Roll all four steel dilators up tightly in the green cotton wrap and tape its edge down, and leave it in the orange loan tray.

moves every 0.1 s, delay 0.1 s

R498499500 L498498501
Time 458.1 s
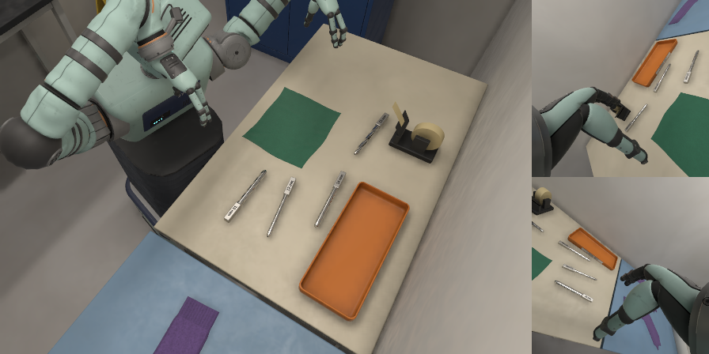C558 R464645382500600500568500427081t513490603i518589604m503590605e403628347 L534649443500600500432500573081t513510603i518411604m503410605e523649519

R498496501e497497501 L498496501
R497489502e490487506 L497490502e493487505
R496482503499500499500e485477509 L496482503499500499500e486476510
R495477503e485472509 L495476504e483467512
R496473502e486470510 L496473503e480461511
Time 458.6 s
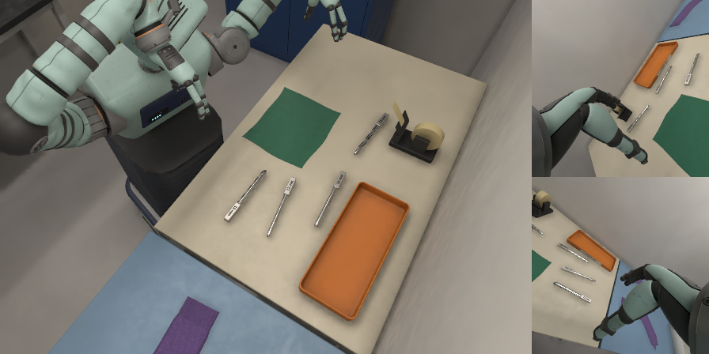C558 R464639383500600499568499427081t513490603i518589604m503590605e399622350 L534643443501600499432501573081t513510603i518411604m503410605e519644521

R498472500e487470510 L498472501e478459508
R499476499e490474508 L499476500e482463506
R500481499e493477505 L499481499e488469506
R500482499e494478504 L499481499e489470505
R499480500e493477505 L499479500e488468504
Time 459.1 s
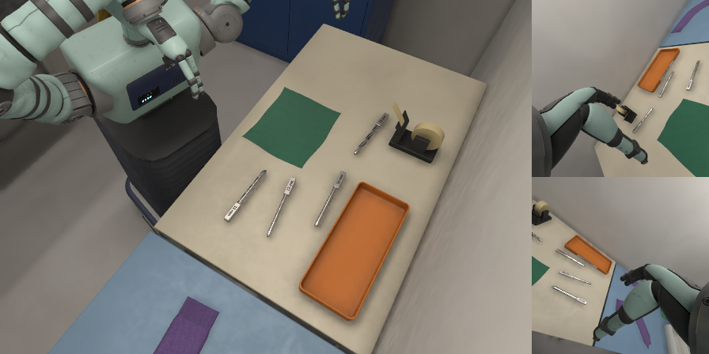C558 R463626383500600499568499427081t513490603i518589604m503590605e392606355 L533630444501600499432501573081t513510603i518411604m503410605e509623526

R498479500e493477505 L499478501e488468504
R498479500e494477505 L499479500e489468503
R499479499e495477505 L499479499e489468502
R500479499e495477506 L499479499e489468501
R500481499e495478505 L499480499e490470501
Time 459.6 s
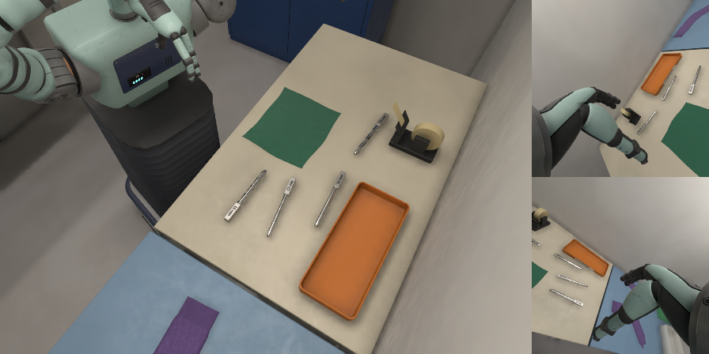C558 R463615383500600499568499427081t513490603i518589604m503590605e388593359 L533619444501600499432501573081t513510603i518411604m503410605e502605528

R499481499e495478505 L500481499e491470500
R499482498e495478505 L500481499500500500500e491470499
R500485498e496480503 L500485499e493472500
R500491498501500500500e498486501 L499492499e496480500
R500497499e499494500 L500497499500500500500
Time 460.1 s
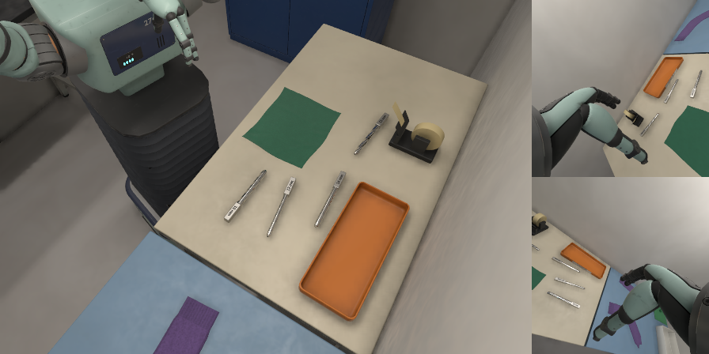C558 R464606382500600500568500427081t513490603i518589604m503590605e385579362 L534610443500600500432501573081t513510603i518411604m503410605e496587528

R500500499
hold
hold
hold
B502499502
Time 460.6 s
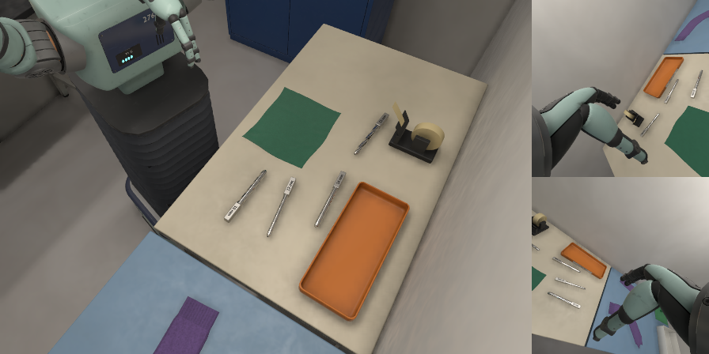C558 R465607381500600500568500427081t513490603i518589604m503590605e385579362 L535610442500600500432500573081t513510603i518411604m503410605e497587528

B511496513
B524491530
B538487546
L503501491 B547485556
B551484559
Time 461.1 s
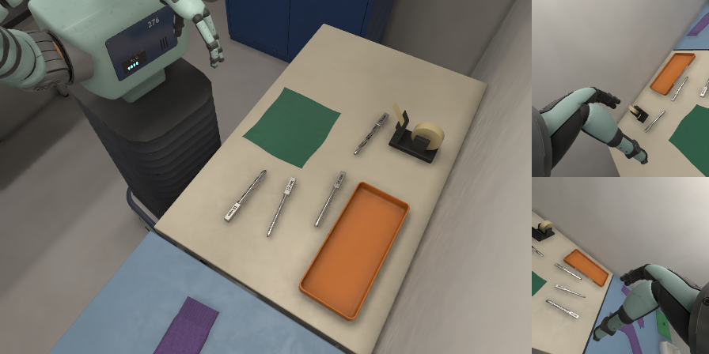C558 R477606378500600500576500435081t513490603i518589604m503590605e398579351 L540610446501600499424501565081t513510603i518411604m503410605e495586526

B548484555
B539487546
B525492532
B510497514
hold
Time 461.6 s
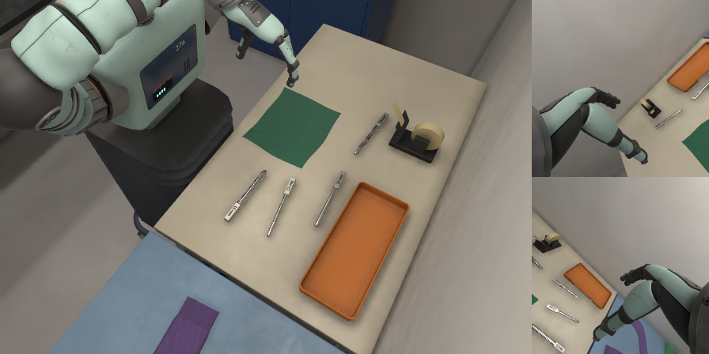C558 R503607369499600501586501448081t513490603i518589604m503590605e429578331 L554611447500600500414500552081t513510603i518411604m503410605e493587521

hold
hold
hold
hold
hold
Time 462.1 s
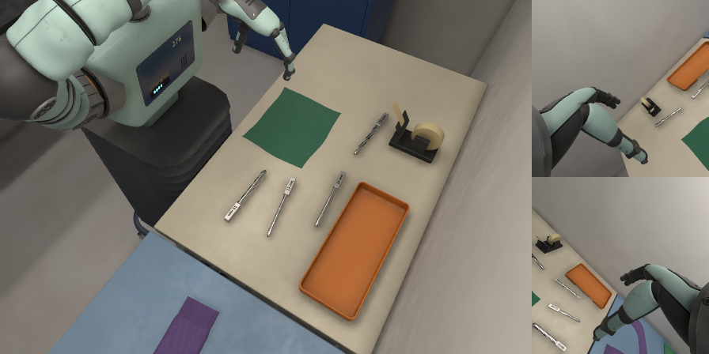C558 R502607371500600500586501448081t513490603i518589604m503590605e431579330 L553610448500600500415500552081t513510603i518411604m503410605e493586520

hold
hold
hold
hold
L500499500
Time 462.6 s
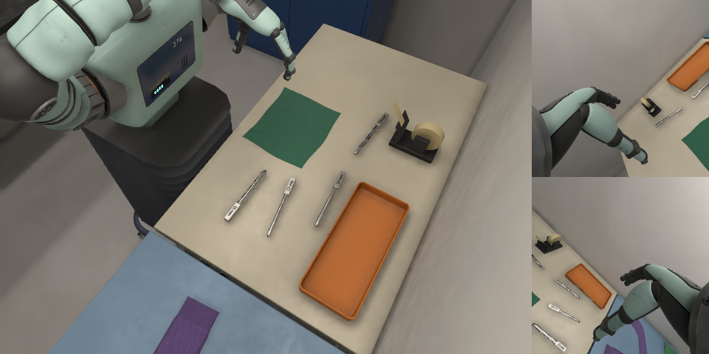C558 R501606371500600500586500448081t513490603i518589604m503590605e430579330 L552610449500600499415501552081t513510603i518411604m503410605e493587521

L502500504499502501500
L503501510498504501500
L504503515497506502500e510518515
L505506517496509502500e513524517
L507512516495513503500e518531518
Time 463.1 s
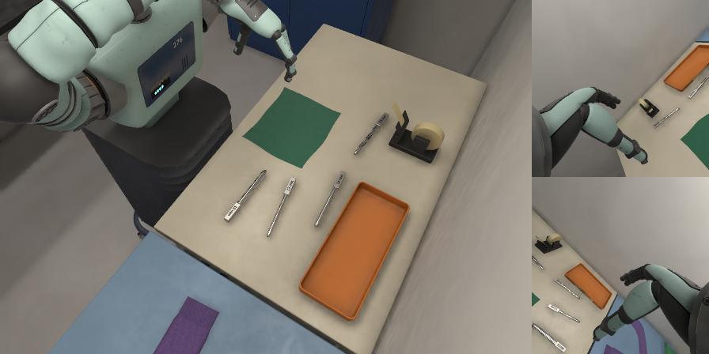C558 R502606371500600500586500448081t513490603i518589604m503590605e430579330 L554612453498600496419501558081t513510603i518411604m503410605e496592525

L509518511494517503500e524537515
L508523504494521503500
L506528493495526502500
L502531480495531501500e542549491
L496532465495535499500e545549479
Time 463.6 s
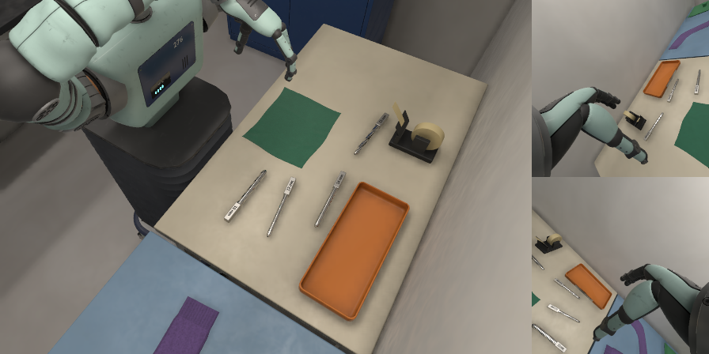C558 R502606371500600500586500448081t513490603i518589604m503590605e430579330 L559627453488598487454506589081t513510603i518411604m503410605e516619531

L489531449495540497500e548546463
L481529437495545495500e548538448
L475528429495547492500e543531437
L472530427496547491500e536527428
L470537428498547492500e527524421
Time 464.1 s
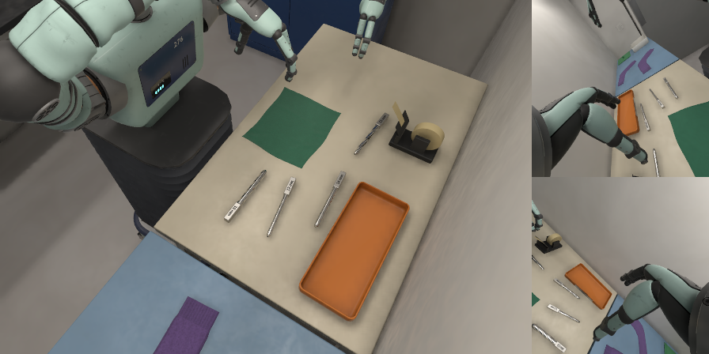C558 R502606371500600500586500448081t513490603i518589604m503590605e430579330 L550644419489599490537513592081t513510603i518411604m503410605e540639501

L470547431499546494500e517521419
L469554436499544495500e506520421
L466557443499543495500e497519424
L462555451499541495500e489515429
L460552459500538495500e483513436
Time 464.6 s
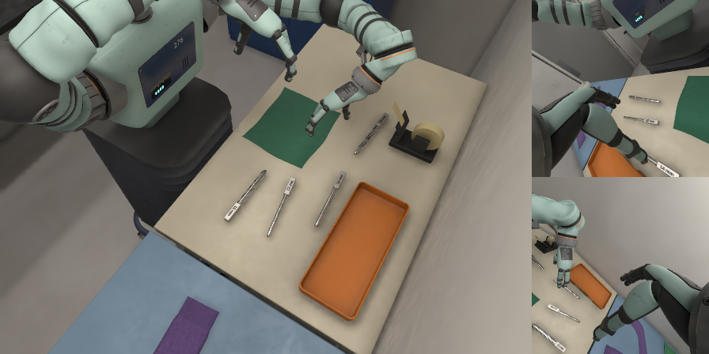C558 R502606371500600500586500448081t513490603i518589604m503590605e430578330 L535671387493600497592508539081t513510603i518411604m503410605e544647467

L460545467500535496500e479510443
L463538475500532497500e478508451
L468531481499528497500e478505460
L473524487499523497500e480504468
L479517492500518498500e483502476
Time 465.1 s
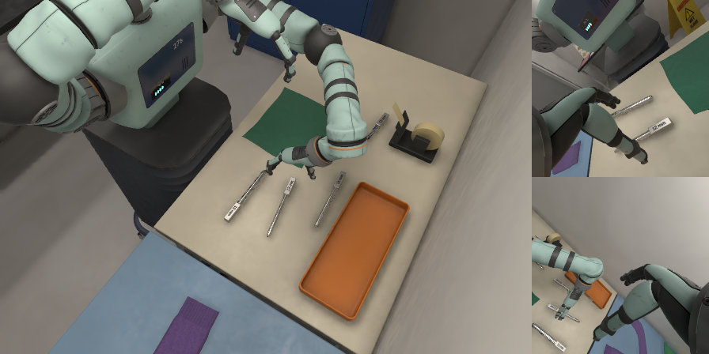C558 R501606371500600500586500448081t513490603i518589604m503590605e430579330 L516693371498600500597502477081t513510603i518411604m503410605e534652437

L485511495500512499500e487503483
L492505498499506499500e493501491
hold
L499499501500500500500
hold
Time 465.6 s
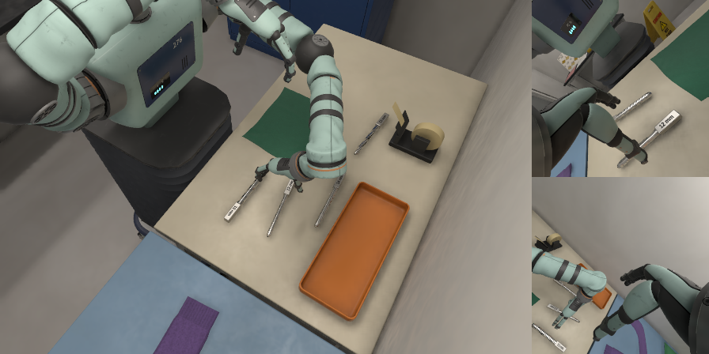C558 R501606371500600500586500448081t513490603i518589604m503590605e430578330 L511698369500600500593500462081t513510603i518411604m503410605e529652429

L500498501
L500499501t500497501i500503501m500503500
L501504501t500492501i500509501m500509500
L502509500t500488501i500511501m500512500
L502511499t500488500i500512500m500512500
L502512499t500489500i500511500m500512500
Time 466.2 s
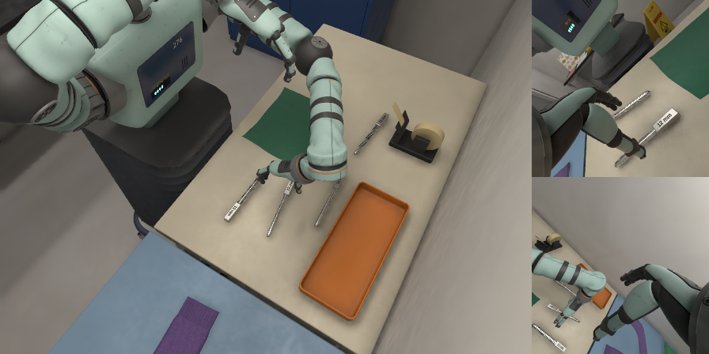C558 R501606371500600500586500448081t513490603i518589604m503590605e430578330 L511700368500600500593500462072t513503605i518419606m504418605e528654429

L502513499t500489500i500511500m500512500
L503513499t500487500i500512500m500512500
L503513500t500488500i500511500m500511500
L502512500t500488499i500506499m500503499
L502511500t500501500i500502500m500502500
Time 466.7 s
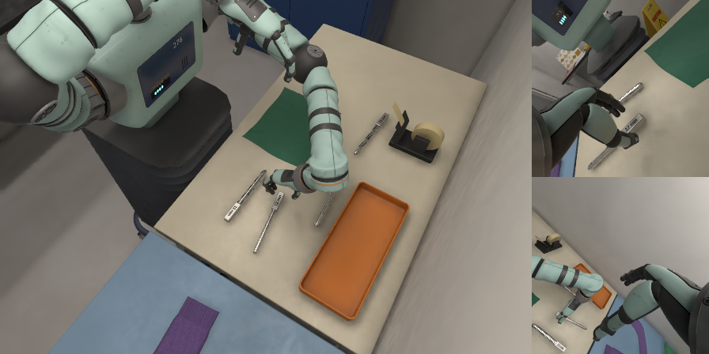C558 R501606371500600500586500448081t513490603i518589604m503590605e430578330 L513709367499600500593501462035t513485605i518438606m504437605e525659427

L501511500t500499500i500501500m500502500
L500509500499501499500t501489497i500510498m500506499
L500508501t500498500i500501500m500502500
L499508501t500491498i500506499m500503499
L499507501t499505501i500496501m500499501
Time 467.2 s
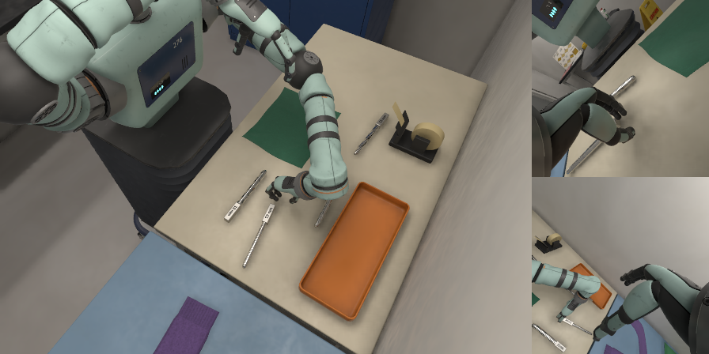C558 R501606371500600500586500448081t513490603i518589604m503590605e430578330 L514715367500600500592500462023t513477603i518443605m504441605e522662426

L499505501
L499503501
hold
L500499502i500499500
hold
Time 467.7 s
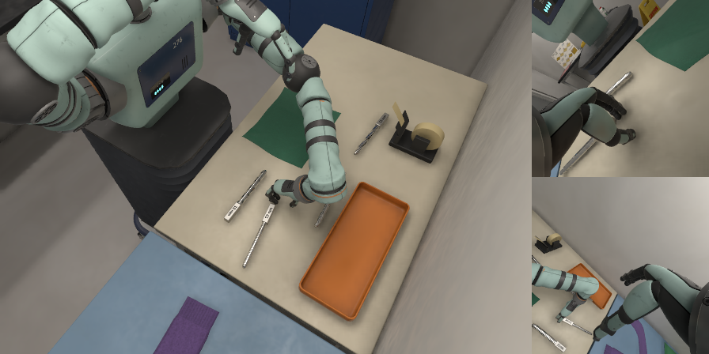C558 R501606371500600500586500448081t513490603i518589604m503590605e430578330 L514718367500600500592499462028t512481604i518440605m504440605e522663425

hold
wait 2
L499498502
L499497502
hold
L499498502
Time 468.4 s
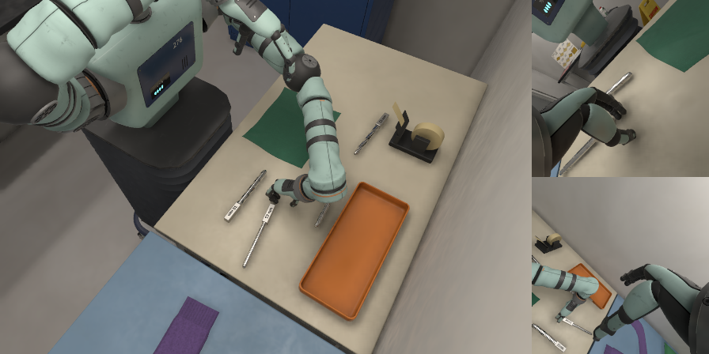C558 R501606371500600500586500448081t513490603i518589604m503590605e430578330 L514718367500600500592499462029t512481604i518440605m504440605e522663426

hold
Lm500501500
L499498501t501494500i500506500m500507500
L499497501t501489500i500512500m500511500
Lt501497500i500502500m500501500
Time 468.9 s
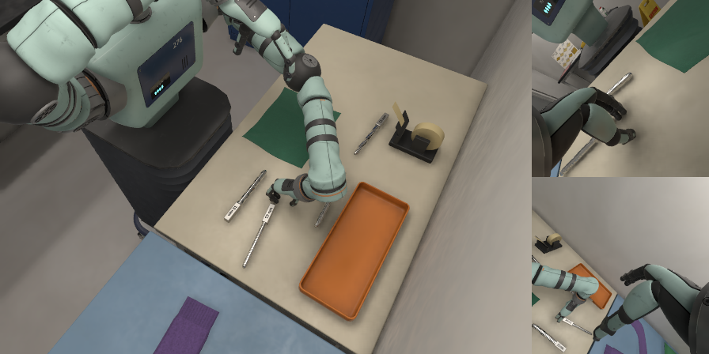C558 R501606371500600500586500448081t513490603i518589604m503590605e430578330 L514718367500600500592499462024t512479604i518442605m504443606e522663426

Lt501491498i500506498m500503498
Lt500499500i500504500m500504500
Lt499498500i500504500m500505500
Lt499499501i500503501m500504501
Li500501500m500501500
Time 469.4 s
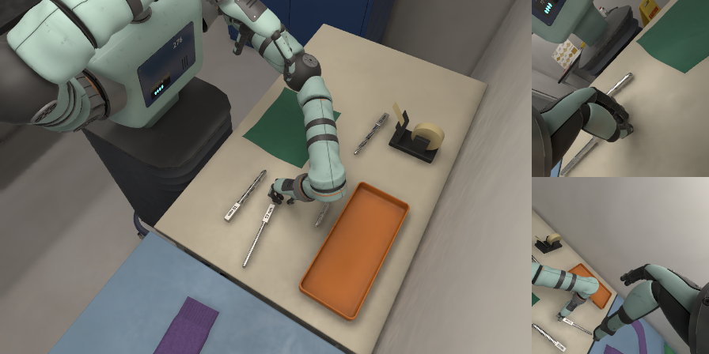C558 R501606371500600500586500448081t513490603i518589604m503590605e430578330 L514717367500600500592499462010t513473604i518450605m504450605e522663426

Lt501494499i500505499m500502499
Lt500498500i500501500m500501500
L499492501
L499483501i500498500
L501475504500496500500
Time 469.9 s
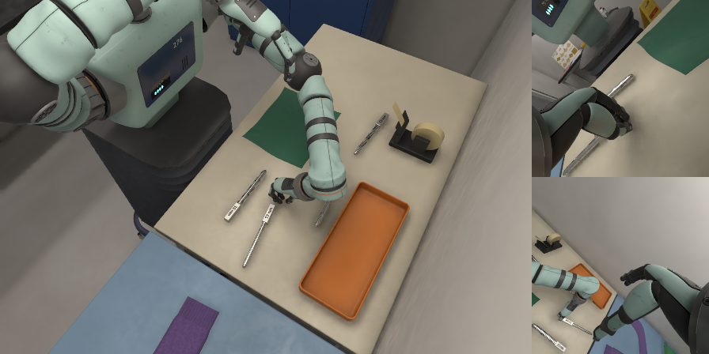C558 R501606371500600500586500448081t513490603i518589604m503590605e430578330 L514715367501600500592499462005t513470604i518453605m504452605e523662426

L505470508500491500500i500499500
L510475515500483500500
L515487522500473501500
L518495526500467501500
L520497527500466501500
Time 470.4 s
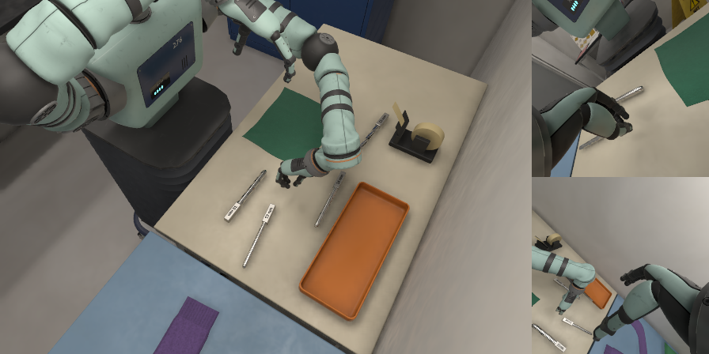C558 R501606371500600500586500448081t513490603i518589604m503590605e430578330 L519705374501600500600499494006t513470604i518451605m504452606e533659439

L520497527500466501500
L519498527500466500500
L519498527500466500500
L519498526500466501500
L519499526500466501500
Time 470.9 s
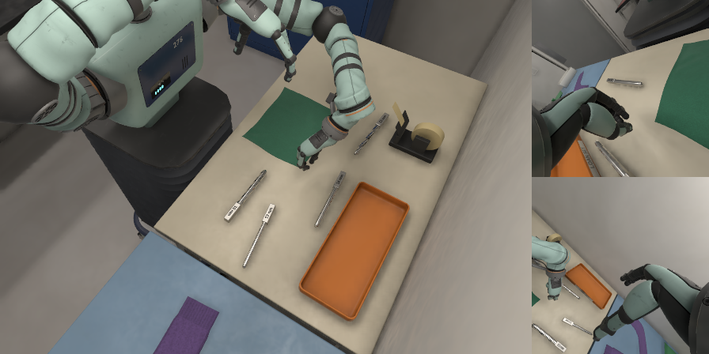C558 R501606371500600500586500448081t513490603i518589604m503590605e430578330 L530704389501600500583500556006t513470604i518451605m504452606e541662469

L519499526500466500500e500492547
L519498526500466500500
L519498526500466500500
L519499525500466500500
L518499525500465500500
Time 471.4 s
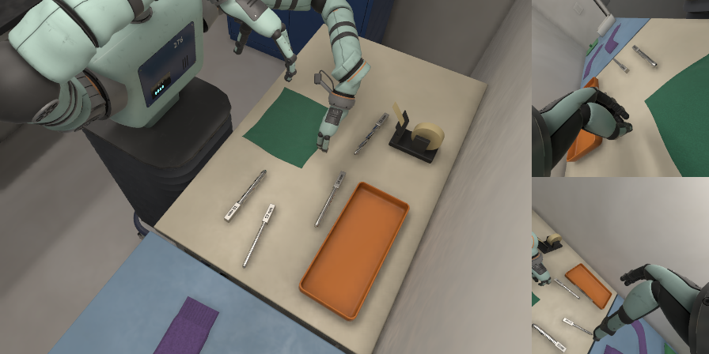C558 R502606371500600500586500448081t513490603i518589604m503590605e430579330 L542704405501600500524500597006t513470604i518451605m504452606e539656499

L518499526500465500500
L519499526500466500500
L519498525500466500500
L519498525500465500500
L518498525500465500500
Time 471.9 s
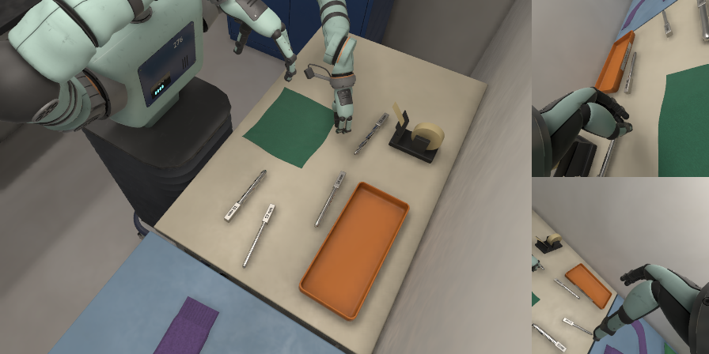C558 R502606371500600500586500448081t513490603i518589604m503590605e430579330 L553704420500600500459500591006t513470604i518451605m504452606e534650514

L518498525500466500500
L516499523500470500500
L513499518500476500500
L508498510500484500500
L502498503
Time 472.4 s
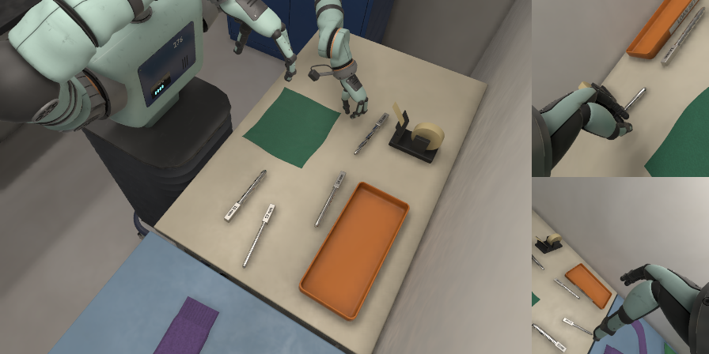C558 R502606371500600500586500448081t513490603i518589604m503590605e430579330 L561704430500600499421501561006t513470604i518451605m504452606e531648518

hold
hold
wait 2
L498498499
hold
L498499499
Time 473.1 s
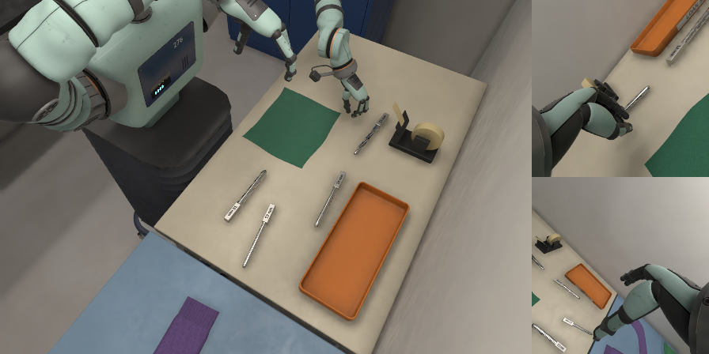C558 R502606371500600500586500448081t513490603i518589604m503590605e430579330 L561704430500600500420501560006t513470604i518451605m504452606e531648518

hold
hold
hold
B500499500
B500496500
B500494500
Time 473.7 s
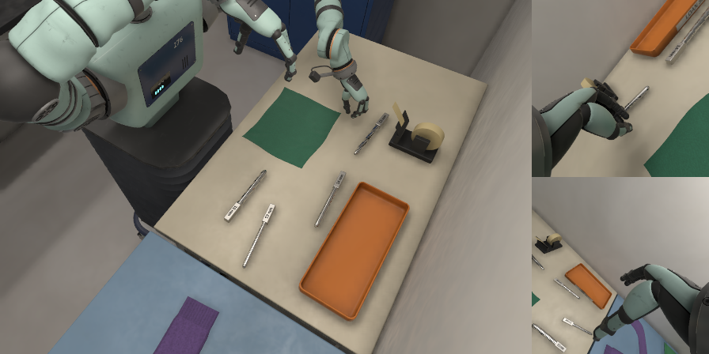C558 R502606371500600500586500448081t513490603i518589604m503590605e430579330 L560704430500600499420501560006t513470604i518451605m504452606e531648517

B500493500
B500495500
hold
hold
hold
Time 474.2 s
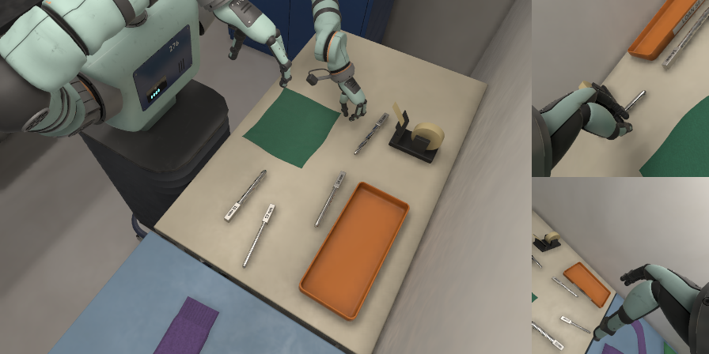C558 R500606368500600500586500448081t513490603i518589604m503590605e429579328 L559704427500600500420500560006t513470604i518451605m504452606e530648515

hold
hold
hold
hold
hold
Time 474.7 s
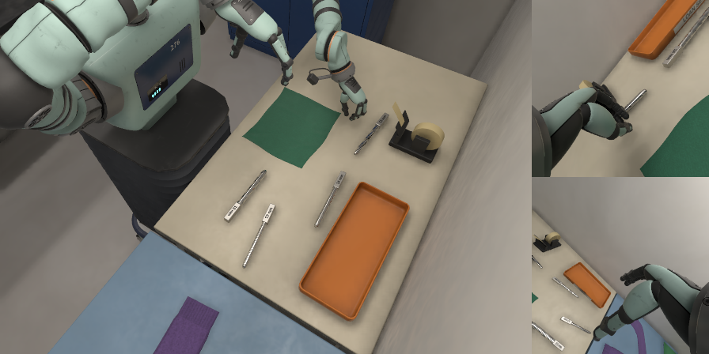C558 R500606369500600500586500448081t513490603i518589604m503590605e429579328 L559704428500600500420501560006t513470604i518451605m504452606e530648515

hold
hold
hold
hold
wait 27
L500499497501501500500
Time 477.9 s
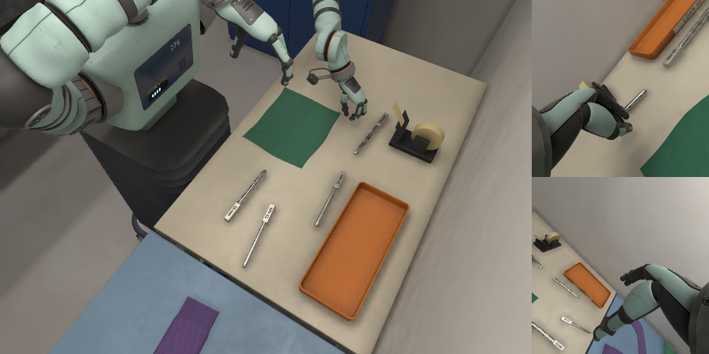C558 R500606369500600500586500448081t513490603i518589604m503590605e429579328 L559704428500600499420501560006t513470604i518451605m504452606e530648515

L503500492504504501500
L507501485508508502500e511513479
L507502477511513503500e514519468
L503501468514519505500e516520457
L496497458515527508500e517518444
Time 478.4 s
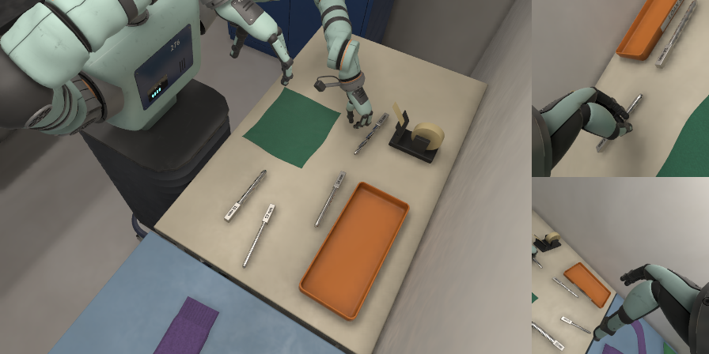C558 R500606369500600500586500448081t513490603i518589604m503590605e429579328 L562706418496599517435485574006t513470604i518451605m504452606e536655502

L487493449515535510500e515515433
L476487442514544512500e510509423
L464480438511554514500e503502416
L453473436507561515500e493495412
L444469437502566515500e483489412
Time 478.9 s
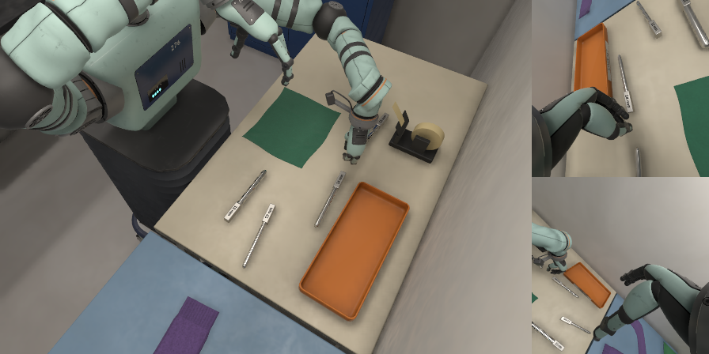C558 R500606369500600500586500448081t513490603i518589604m503590605e429578328 L551699391499591541510459591006t513470604i518451605m504452606e541659469

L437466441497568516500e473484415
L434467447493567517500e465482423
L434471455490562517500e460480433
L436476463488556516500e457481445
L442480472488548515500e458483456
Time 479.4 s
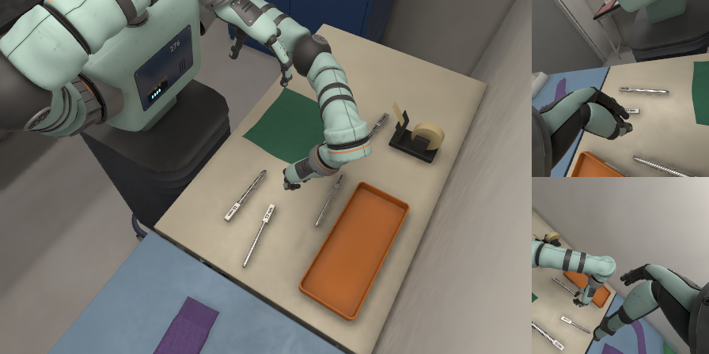C558 R500606368500600500586500448081t513490603i518589604m503590605e429579328 L518683360513597520597483517006t513470604i518451605m504452606e527650425

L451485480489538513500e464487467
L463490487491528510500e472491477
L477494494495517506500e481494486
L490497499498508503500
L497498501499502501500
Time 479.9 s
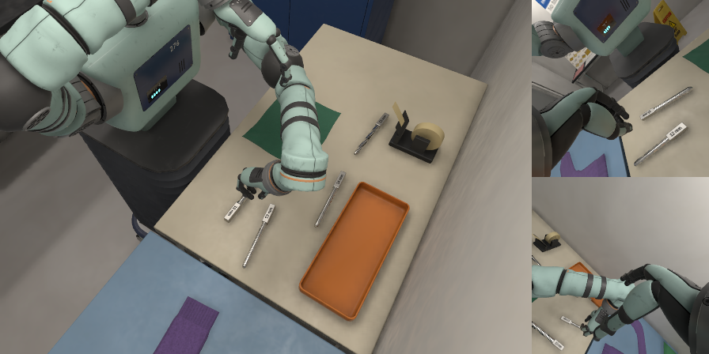C558 R500606368500600500586500448081t513490603i518589604m503590605e429579328 L497678349501600501593500463006t513470604i518451605m504452606e510643409

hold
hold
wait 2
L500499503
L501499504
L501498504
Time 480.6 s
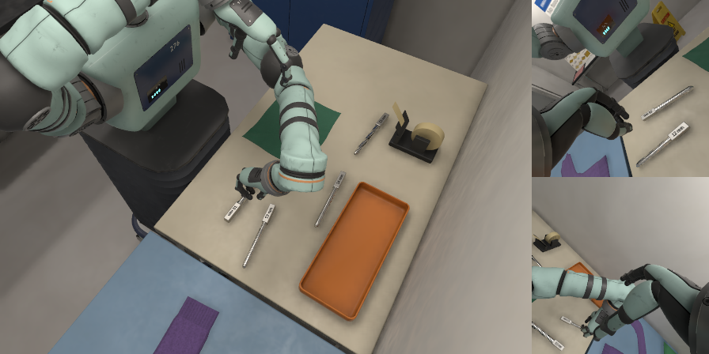C558 R500606368500600500586500448081t513490603i518589604m503590605e429579328 L497678349500600500592500462006t513470604i518451605m504452606e510643409

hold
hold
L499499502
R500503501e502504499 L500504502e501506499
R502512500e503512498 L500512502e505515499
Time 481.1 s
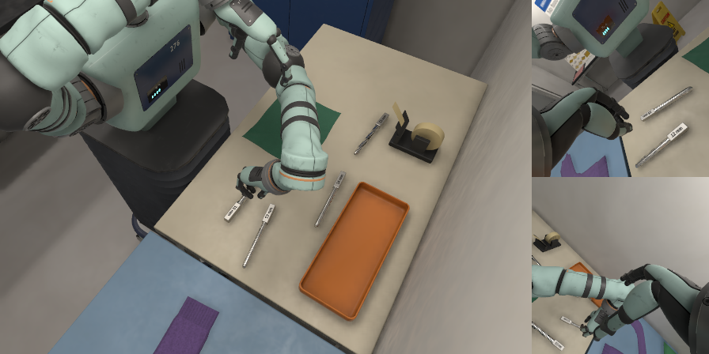C558 R500606368500600500586500448081t513490603i518589604m503590605e429579328 L497678350500600500593500462006t513470604i518451605m504452606e510644409

R503521500500500501500e505519496 L501520501500500501500e509524499
R502525500e506523495 L501525501e511528499
R501523501e505523495 L500524501e512527499
R499518502e504521496 L499518502e512524499
R497515503e504520497 L499515502e512522499
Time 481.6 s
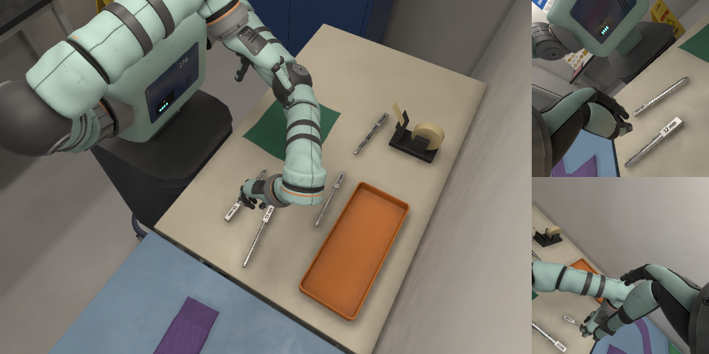C558 R501620367499600501585501448081t513490603i518589604m503590605e431590326 L498692350499600500593501462006t513470604i518451605m504452606e517659409

R496513504e504520498 L498513502e512520498
R496507504500500499500e503517500 L498506503e512516498
R497499503 L499499502500500499500
L499496502
hold
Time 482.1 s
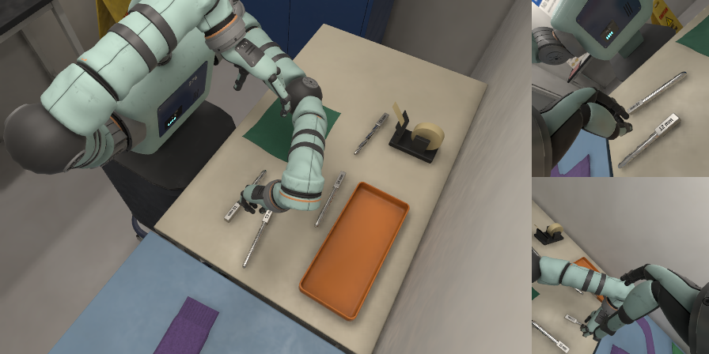C558 R500624368500600501586500448081t513490603i518589604m503590605e432597325 L498695350500600500593500462006t513470604i518451605m504452606e522665409

hold
hold
L502511499t500505500i500495500m500495500
L503520497499500501500t500511500i500490500m500489500
L503523497t500511500i500489500m500489500
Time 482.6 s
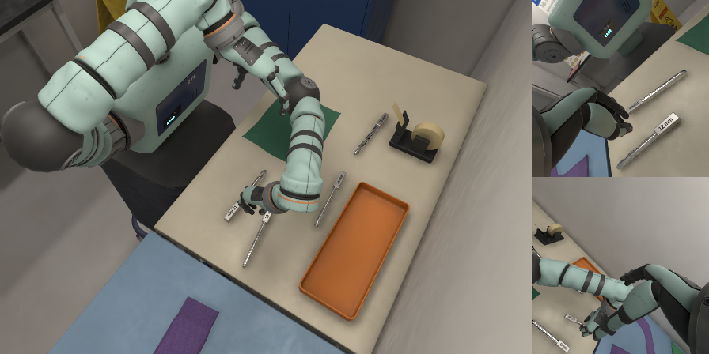C558 R500624368500600501586500448081t513490603i518589604m503590605e431596325 L498700349500600500593500462013t513474604i518448605m504448605e521668408

L502524497500501500500
L502524497500501500500
L502524497
L501521498
L500518500
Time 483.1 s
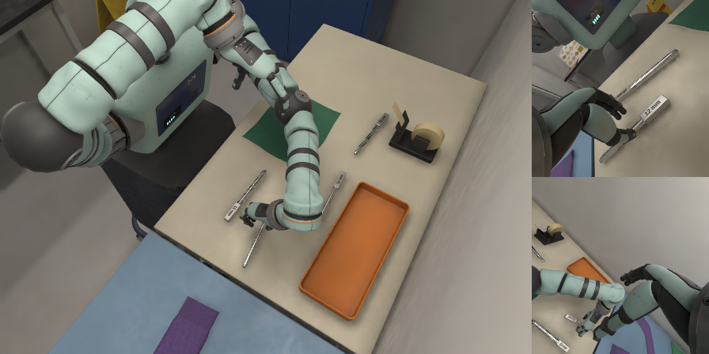C558 R500624368500600501586500448081t513490603i518589604m503590605e431596325 L499712347499600500592501461029t513481604i518440605m504440606e517674407

L500514502e498505500
L499510502e499502500
L499505502e499501499
hold
hold
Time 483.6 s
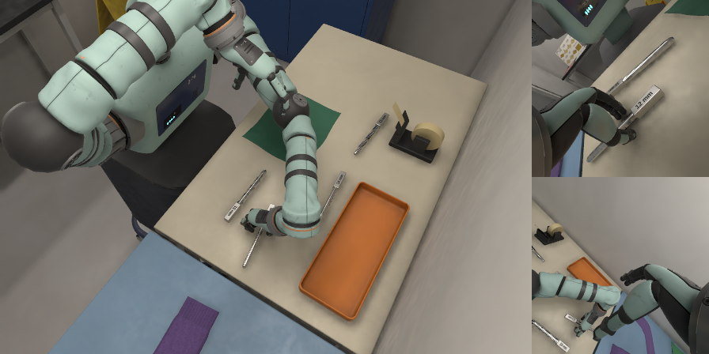C558 R500624368500600501586500448081t513490603i518589604m503590605e431596325 L499718347499600500592501461029t513482604i518440605m504440605e516676407

Lm500499500
Lt500497500i500503500m500503500
Lt500492500i500508500m500509500
Lt500494500i500506500m500504500
Lt501491498i500504499m500502499
Lt501484496i499508497m500504498
Lt502481495i499510497m500506498
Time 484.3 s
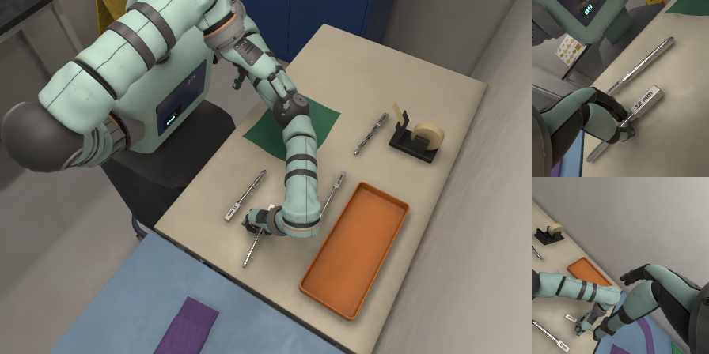C558 R500624368500600501586500448081t513490603i518589604m503590605e432596325 L499718347500600500592500461014t513473603i518447604m504446605e516676407

Lt501486495
Li500508498m500504499
L500497501t501489496i500509497m500505499
L500489501
L500479502t501488496i500509497
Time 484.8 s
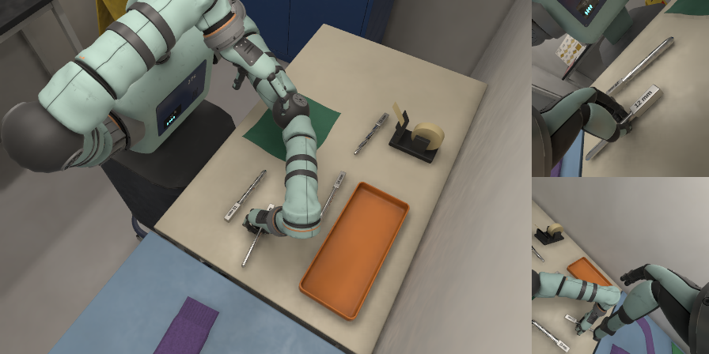C558 R500624368500600501586500448081t513490603i518589604m503590605e431596325 L499718347499600500592501461008t513470603i517449604m503449605e516676407

L502473505500494500500
L505471508500487500500
L509479512500479500500
L513489515500471501500
L514495517500467501500
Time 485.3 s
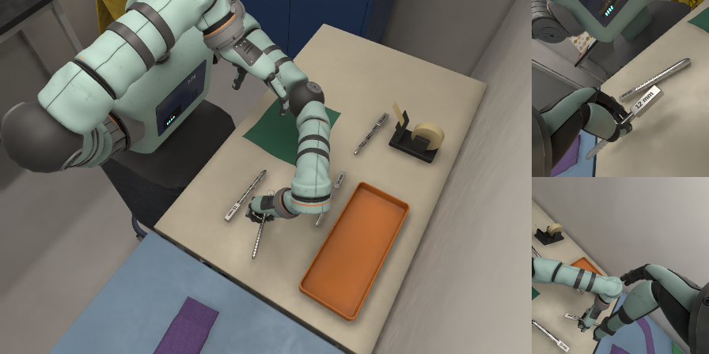C558 R500624368500600501586500448081t513490603i518589604m503590605e431596325 L502706350500600500599500485008t513470603i518450604m503449605e525673413

L514497517500466500500
L514497517500466500500t501486495i499509497m500505498
L514498517501465501500
L514498517501465501500
L514498516500466501500
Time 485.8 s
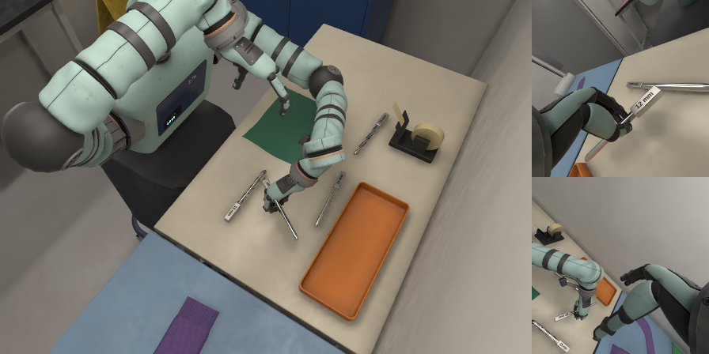C558 R500624368500600501586500448081t513490603i518589604m503590605e431596325 L511705360500600500583500555007t513470603i517450604m503450605e541682440

L514498516500466501500e511507535
L514499517501466500500
L514499517501466500500
L514498516500466501500
L513498516500466500500
